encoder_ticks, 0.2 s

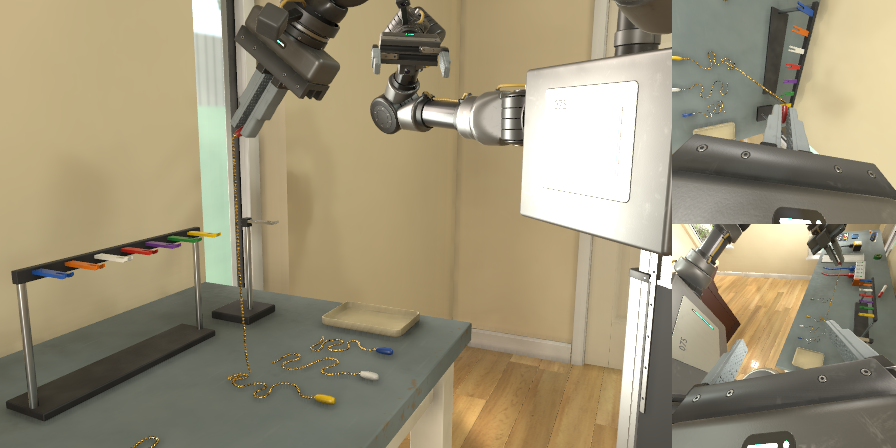R joints 88 67 -22 140 -61 36 -57, 341 -203 423, 26 85 -45, 96 -27 6, 110. L joints 114 24 -87 84 -70 7 23, 660 88 331, 46 -40 -79, 56 -56 61, 8. Torso joints 700. Camera 724 793 333, -23 -96 -18, -97 24 -1
3054,2815,1796,3638,1360,2455,1394,110,3350,2319,1058,3002,1256,2123,2307,8,700

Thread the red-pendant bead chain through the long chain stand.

3056,2813,1795,3637,1358,2455,1394,110,3362,2314,1046,2993,1262,2134,2323,0,699
